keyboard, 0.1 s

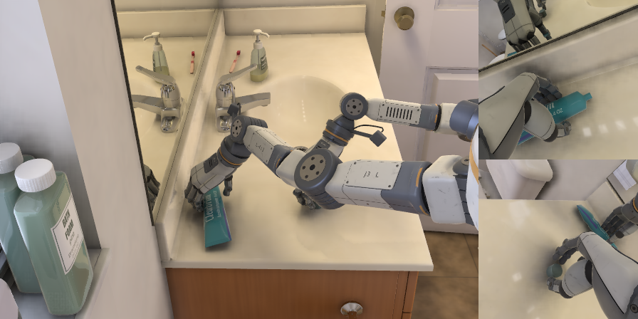R 135 796 1014, 1 100 -1, -85 1 -52, 31, tips 15 25 124, 24 71 125, 6 72 125, -10 40 66, -21 39 59. L -103 792 1041, 8 97 25, 99 -11 12, 46, tips 15 -18 124, 21 -79 126, 4 -80 125, -12 -80 122, -28 -81 109. Camera 820, -3 56 83, 100 5 0

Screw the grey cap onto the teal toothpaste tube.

R> f1 x1 thumb 0 -4 1 index 0 2 1 middle 0 1 0 ring 0 0 2 little 0 0 1 L> f1 z3
